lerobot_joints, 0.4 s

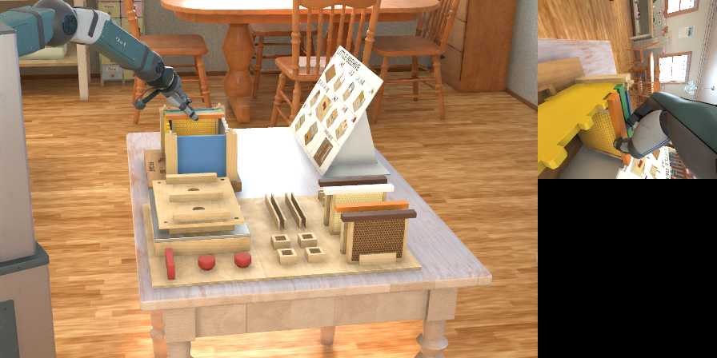R joints 61 78 44 4 -53, 448 -733 155, -21 -61 -76, 93 -36 3, 7, tips 16 31 124, 16 60 125, 7 44 64. Torso joints 716. Base. Camera -1414 243 804, 78 -51 -37, -54 -84 2
{"j1.pos": 60.9, "j2.pos": 77.6, "j3.pos": 44.5, "j4.pos": 4.0, "j5.pos": -53.2, "grip.pos": 7, "thumb_x.pos": 15.7, "thumb_y.pos": 30.5, "thumb_z.pos": 124.2, "index_x.pos": 15.7, "index_y.pos": 60.2, "index_z.pos": 125.4, "middle_x.pos": 6.6, "middle_y.pos": 44.2, "middle_z.pos": 63.5, "t1.pos": 716.3, "forward.pos": 0.0, "left.pos": 0.0, "turn_left.pos": 0.0}

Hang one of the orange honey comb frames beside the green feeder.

{"j1.pos": 60.9, "j2.pos": 78.1, "j3.pos": 43.5, "j4.pos": 4.6, "j5.pos": -53.3, "grip.pos": 9, "thumb_x.pos": 15.6, "thumb_y.pos": 28.0, "thumb_z.pos": 124.3, "index_x.pos": 15.7, "index_y.pos": 62.9, "index_z.pos": 125.3, "middle_x.pos": 6.5, "middle_y.pos": 44.2, "middle_z.pos": 63.4, "t1.pos": 716.2, "forward.pos": 0.0, "left.pos": 0.0, "turn_left.pos": 0.0}
